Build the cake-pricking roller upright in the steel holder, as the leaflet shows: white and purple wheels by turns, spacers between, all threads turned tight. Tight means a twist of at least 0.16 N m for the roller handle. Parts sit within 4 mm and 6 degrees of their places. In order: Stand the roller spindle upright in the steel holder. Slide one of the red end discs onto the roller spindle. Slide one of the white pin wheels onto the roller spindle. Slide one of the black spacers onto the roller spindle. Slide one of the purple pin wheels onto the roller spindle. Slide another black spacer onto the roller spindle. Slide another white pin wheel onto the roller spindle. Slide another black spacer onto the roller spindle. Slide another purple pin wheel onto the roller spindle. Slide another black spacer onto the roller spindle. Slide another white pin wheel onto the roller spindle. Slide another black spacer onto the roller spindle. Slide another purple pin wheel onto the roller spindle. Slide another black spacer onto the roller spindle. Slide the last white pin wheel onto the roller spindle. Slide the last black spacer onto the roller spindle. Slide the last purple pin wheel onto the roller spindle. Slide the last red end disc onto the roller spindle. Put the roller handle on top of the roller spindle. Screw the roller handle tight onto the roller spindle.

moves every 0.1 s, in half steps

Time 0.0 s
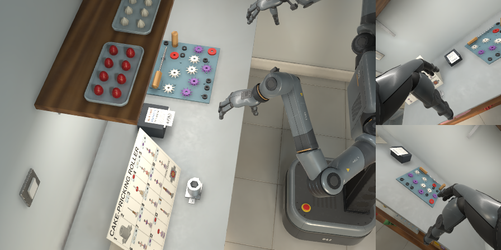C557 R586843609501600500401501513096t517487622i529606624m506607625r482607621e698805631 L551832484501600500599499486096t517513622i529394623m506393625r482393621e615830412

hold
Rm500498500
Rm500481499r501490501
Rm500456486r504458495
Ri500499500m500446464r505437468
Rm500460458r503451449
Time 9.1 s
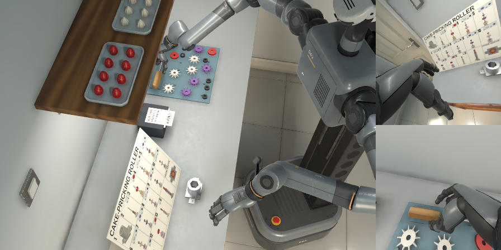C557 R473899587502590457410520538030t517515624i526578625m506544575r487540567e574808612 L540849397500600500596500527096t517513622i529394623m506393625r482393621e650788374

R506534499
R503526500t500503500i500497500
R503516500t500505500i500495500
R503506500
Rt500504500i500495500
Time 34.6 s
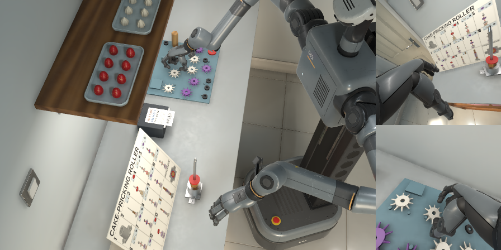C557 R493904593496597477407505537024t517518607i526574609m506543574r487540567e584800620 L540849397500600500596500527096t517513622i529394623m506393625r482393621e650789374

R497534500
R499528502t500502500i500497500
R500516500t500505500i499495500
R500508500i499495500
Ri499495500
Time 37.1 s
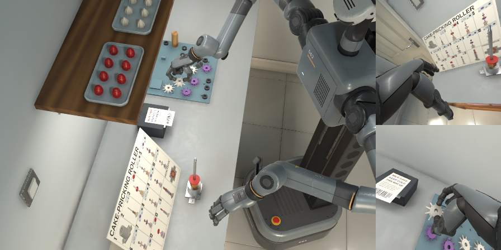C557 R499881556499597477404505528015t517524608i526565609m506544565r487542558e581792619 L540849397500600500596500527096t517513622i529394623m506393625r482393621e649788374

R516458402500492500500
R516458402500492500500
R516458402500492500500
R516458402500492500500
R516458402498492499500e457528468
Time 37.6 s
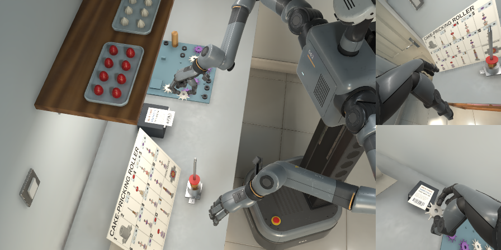C557 R503869529500597477402505521015t517524608i526565609m506544565r487542558e573800613 L540849397500600500596500527096t517513622i529394623m506393625r482393621e649788374

R516456402498492499500e451528459
R516458402501492498500e447530451
R517456400500492500500e446532442
R516458402500492500500e447528438
R515458404500494500500e447522433
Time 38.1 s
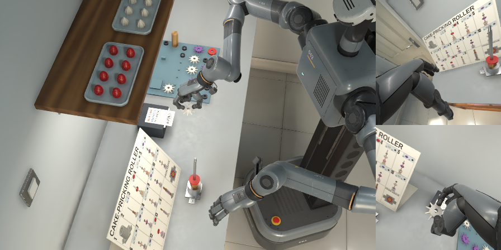C557 R507858502502597478401505513015t517524608i526565609m506544565r487542558e559808600 L540849397500600500596500527096t517513622i529394623m506393625r482393621e649788374

R516456402500494500500e448516426
R516456402498492499500e451510421
R516458402498492499500
R516458402500492500500
R516458402500492500500
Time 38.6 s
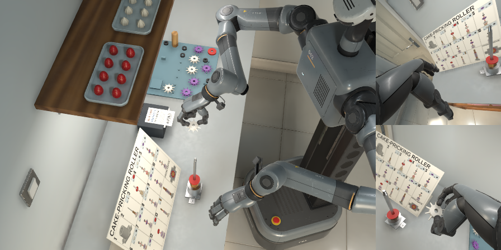C557 R511846476504597478400506506015t517524608i526565609m506544565r487542558e546811578 L540849397500600500596500527096t517513622i529394623m506393625r482393621e649788374

R513458405499492502500
R511470416e477486420
R505484429500498500500
R502494444
R499500457
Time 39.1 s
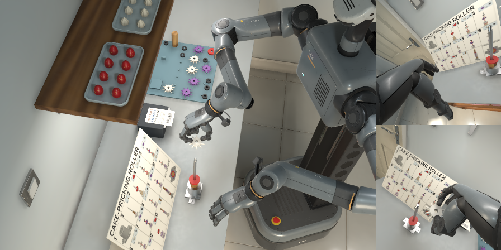C557 R513841456505598479400505503015t517524608i526565609m506544565r487542558e541809557 L540849397500600500596500527096t517513622i529394623m506393625r482393621e649788374

R500500477
hold
R500500500
hold
hold
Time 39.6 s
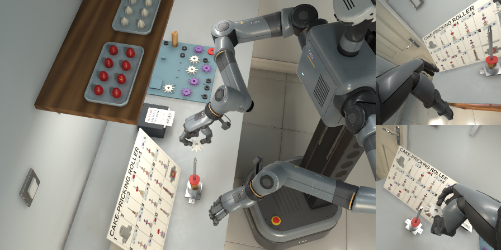C557 R513841454504597478400505503015t517524608i526565609m506544565r487542558e540809554 L540849397500600500596500527096t517513622i529394623m506393625r482393621e649788374

R500502487499506502500
R498504473499512502500
R499504464499516502500
R499506462498516503500
R498510469499512504500
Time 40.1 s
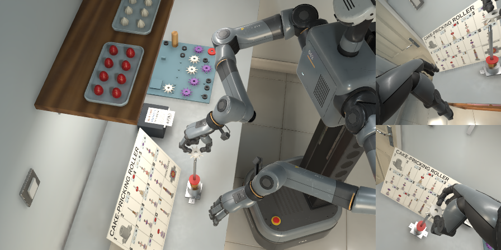C557 R512842446500597477401503515015t517524608i526565609m506544565r487542558e541809545 L540849396500600500596500527096t517513622i529394623m506393625r482393621e649788374

R499514482500508503500
R499520494
R500522500
R499524502e501504506
R500526500
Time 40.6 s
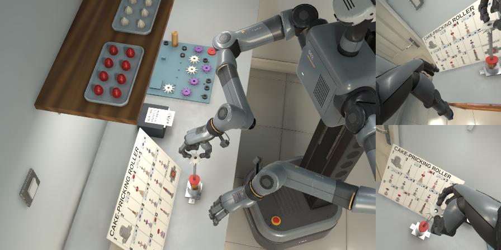C557 R512848444498597477401502517015t517524608i526565609m506544565r487542558e542811542 L540849397500600500596500527096t517513622i529394623m506393625r482393621e649788374

R500526500
R503528500
R500542500
R499556502
R499568502
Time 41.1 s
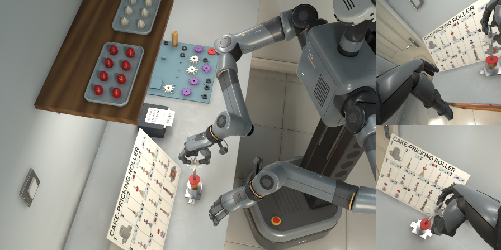C557 R512860444498597477401502517015t517524608i526565609m506544565r487542558e543815543 L540849397500600500596500527096t517513622i529394623m506393625r482393621e649788374

R500572500e510524500
R500576500e510522500
R500576500498502499500e512524497
R502570501
R502560501500500500500
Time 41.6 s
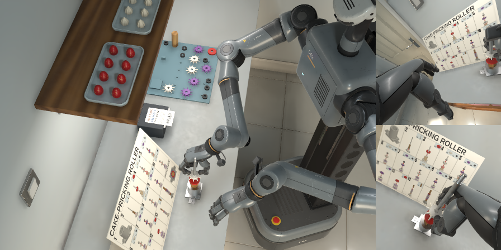C557 R513880444499597477402503518015t517524608i526565609m506544565r487542558e547822542 L540849397500600500596500527096t517513622i529394623m506393625r482393621e649788374

R502546501
R500528500
R500514500t500501500i500499500
Rt500499500i500501500
Rt500498500i500502500
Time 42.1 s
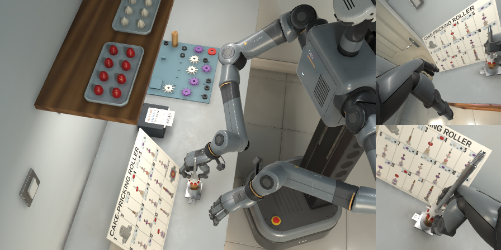C557 R513885444499597477402503517015t517524608i526566609m506544565r487542558e548825541 L540849397500600500596500527096t517513622i529394623m506393625r482393621e649788374

R500500500t500497500i500502500
Rt500493500i501508500m500499504r500499503
Rt500495500m500499507r500499505
Rt500498500m500499507r500499506
Rm500500505r500499505
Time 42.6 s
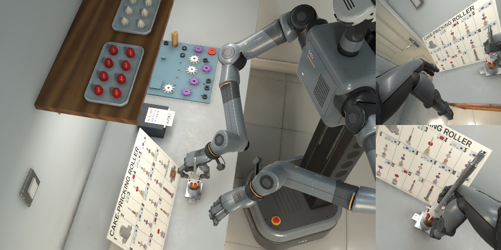C557 R513885444499597477402503517025t517518608i526574609m506543572r487541564e548825541 L540849397500600500596500527096t517513622i529394623m506393625r482393621e649788374

R501492506m500501503
R504478515r500500502
R507474538m500500501e489490542
R511480566m500500501e490492567
R510488587500504500500t500505500i499495500e495496584
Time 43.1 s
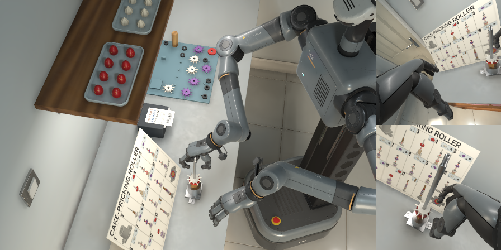C557 R514881454499597477402503518024t517518608i526574609m506544575r487540566e547824550 L540850396500600500596500527096t517513622i529394623m506393625r482393621e650788374

R506496599500510500500t501505499i500495498m500500499r500500499e504498588
R501502606500514500500t500502500i500498500m500500501r500500501e511498588
R497506610501518498500t500501499i500497499m500499500r500499500e516496589
R495510611501522498500t500508498i499491497m500500498r500500498e521494586
R495510611500522500500t500501500i500499500m500501500r500501500e525490584
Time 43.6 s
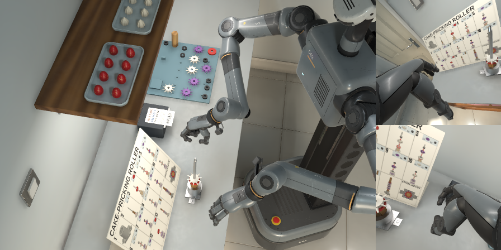C557 R514882484495597477406503533012t517526606i526565607m506544574r487540565e550823574 L540849397500600500596500527096t517513622i529394623m506393625r482393621e649788374

R495510611500522500500i500503502m500500501r500500501e529486582
R495510611501520498500e533482580
R495508611501520498500e535476576
R495510611501522498500i500501500e538470573
R493510610500522500500e538466566
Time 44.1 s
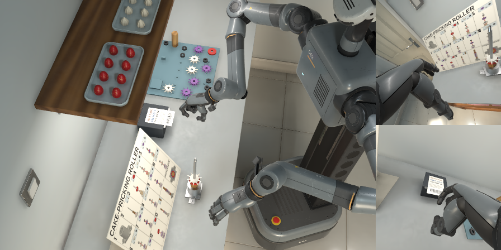C557 R512884514492597478414504551017t517523607i526570609m506543575r487540567e559817596 L540849397500600500596500527096t517513622i529394623m506393625r482393621e649788374

R493510610500520500500
R495508611500520497500
R495508611501522498500
R496510609500522500500e539452544
R496510609500520500500
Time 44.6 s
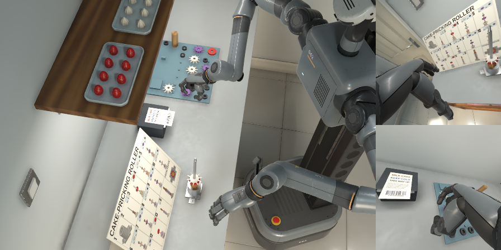C557 R511887544488597479426505567017t517523607i526570609m506543575r487540567e571805611 L540849397500600500596500527096t517513622i529394623m506393625r482393621e649788374

R495508611501520498500
R495508611501522498500
R492508611500522500500
R493508610500520500500
R493508610500520500500
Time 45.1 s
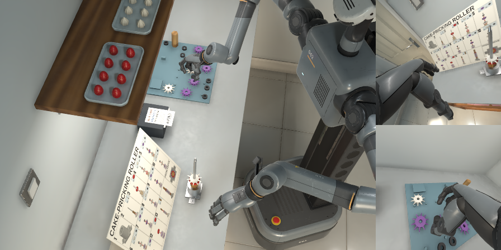C557 R509889574485597482441506580017t517523607i526570609m506543575r487540567e581792619 L540849397500600500596500527096t517513622i529394623m506393625r482393621e649788374

R493508610500522500500
R496508609500522497500
R496510609500522497500
R495508611500520500500
R494508608500520500500
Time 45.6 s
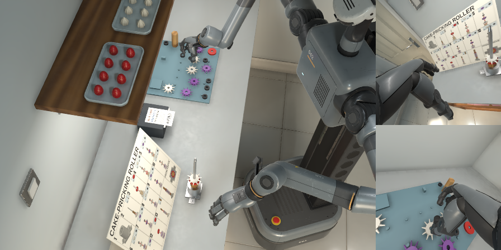C557 R507891605483597485458507590017t517523607i526570609m506543575r487540567e586784621 L540849397500600500596500527096t517513622i529394623m506393625r482393621e649788374

R493508610500522500500
R495510611500522500500
R496518599501518498500e494502498
R496536582501516498500e487524498
R493546552500510500500
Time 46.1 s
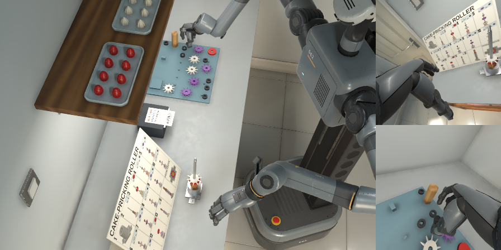C557 R506898631481597488474507596017t517523607i526570609m506543575r487540567e586785621 L540849397500600500596500527096t517513622i529394623m506393625r482393621e649788374

R499550524
R502534504502502501500
R501514498
R501502498
hold
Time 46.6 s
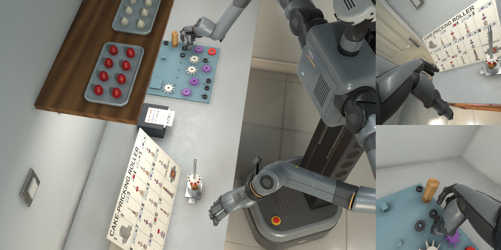C557 R506904632480597488475507597017t517523607i526570609m506543575r487540567e584791620 L540849397500600500596500527096t517513622i529394623m506393625r482393621e649788374

hold
R500516500
R500530500
R500534500
R502528501t500502501i500497500
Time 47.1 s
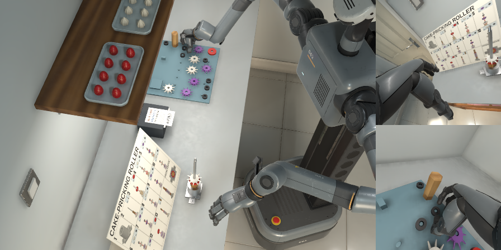C557 R505909632481597488475507597017t517523607i526570609m506543575r487540567e584795620 L540849397500600500596500527096t517513622i529394623m506393625r482393621e649788374

R501518498t500505501i499495500
R500506500t500504500i499495500
Rt500503499i500495500
Ri500495500
Rt500502500i500495500
